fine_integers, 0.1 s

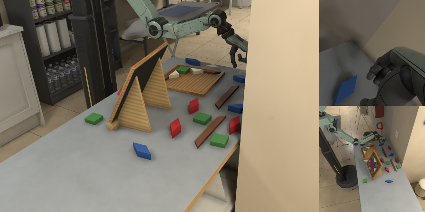R 780 -79 105, 0 0 -100, 100 3 0, 44, tips 20 25 148, 30 87 150, 8 88 150, -13 48 80. Base. Camera 1014 -1636 755, -35 80 -49, 92 38 -5
78018,-7935,10549,21846,22527,-33,4376,1960,2493,14833,3048,8744,14994,823,8815,14987,-1343,4849,7961,0,0,0

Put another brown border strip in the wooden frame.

77969,-7984,10588,21845,22530,-4,4389,1963,2464,14842,3049,8724,14996,826,8898,14962,-1344,4864,7955,-12,1,-886
